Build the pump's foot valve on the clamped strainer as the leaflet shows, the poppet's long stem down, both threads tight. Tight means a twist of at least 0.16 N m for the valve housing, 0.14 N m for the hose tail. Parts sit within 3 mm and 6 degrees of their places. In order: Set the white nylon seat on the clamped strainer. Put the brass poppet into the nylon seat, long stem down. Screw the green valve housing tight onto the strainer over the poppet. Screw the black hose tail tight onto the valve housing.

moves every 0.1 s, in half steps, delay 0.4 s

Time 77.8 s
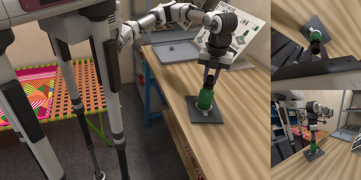C538 R567613408500600501584501446024e533568490

R500498500497610499500
R501498502497594499500
R500498500497574499513e502514499
R500498500497544499500e496498505
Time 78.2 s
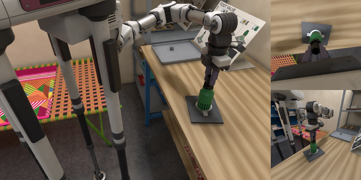C538 R567613408500600501517501401024e534569490

R500498500497518499500e492484507
hold
hold
hold
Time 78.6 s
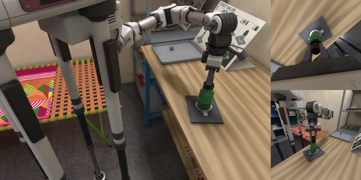C538 R567613408500600501455501411024e534572490

hold
hold
hold
R500500500500470500500
